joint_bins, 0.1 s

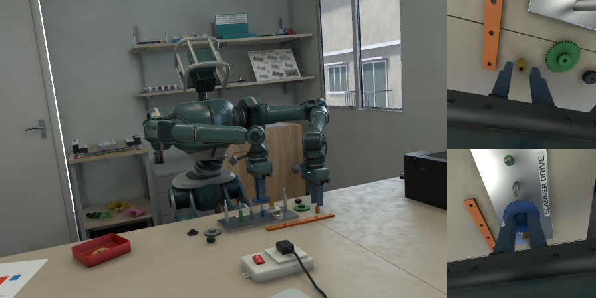R joints 94 2 -99 68 -82 83 -26, 504 40 836, -1 0 -100, -100 -1 1, 20. L joints 95 35 -110 75 99 -75 -51, 553 227 793, 0 0 -100, -100 0 0, 28. Torso joints 285. Base. Camera 1726 -459 1233, -94 29 -17, 31 94 -10

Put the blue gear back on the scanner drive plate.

125 128 126 128 126 125 128 32 126 128 128 127 127 129 128 65 128 128 128 128
